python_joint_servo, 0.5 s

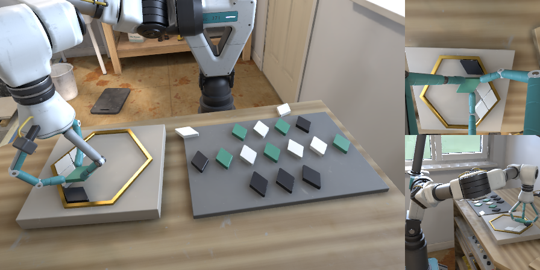R joints 147 56 -125 109 111 -84 162, 606 -331 39, 0 1 -100, -47 -88 -1, 36, tips 0 -23 165, 22 12 166, -22 12 166. Torso joints 172. Base. Camera 994 -83 458, -77 1 -63, 5 100 -5
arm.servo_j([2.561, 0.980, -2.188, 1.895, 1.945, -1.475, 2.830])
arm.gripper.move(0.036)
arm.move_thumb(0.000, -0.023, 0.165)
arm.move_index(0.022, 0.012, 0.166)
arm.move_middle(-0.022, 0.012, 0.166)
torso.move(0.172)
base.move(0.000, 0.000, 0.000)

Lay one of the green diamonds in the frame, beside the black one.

arm.servo_j([2.545, 0.989, -2.182, 1.895, 1.929, -1.479, 2.853])
arm.gripper.move(0.021)
arm.move_thumb(0.000, -0.017, 0.162)
arm.move_index(0.012, 0.006, 0.161)
arm.move_middle(-0.012, 0.006, 0.161)
